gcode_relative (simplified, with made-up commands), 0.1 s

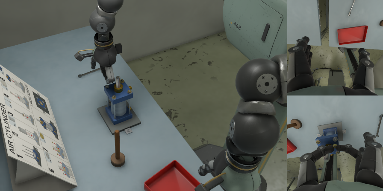R 549 -194 192, 0 1 -100, -9 -100 -1, 4, tips 0 -12 129, 23 80 145, 0 10 132, -23 78 145. L 536 401 340, 0 0 -100, 0 -100 0, 126, tips 0 76 145, 23 -74 147, 0 -74 147, -23 -74 147. Base. Camera 866 606 996, -35 -60 -72, -88 47 4

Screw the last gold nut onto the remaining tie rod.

T1 G91 G1 X0.3 Y-0.5 Z-6.4 A0.1 B-0.5 C2.8 S0.0
T1 M100 (middle) 0.0 -1.4 -1.0
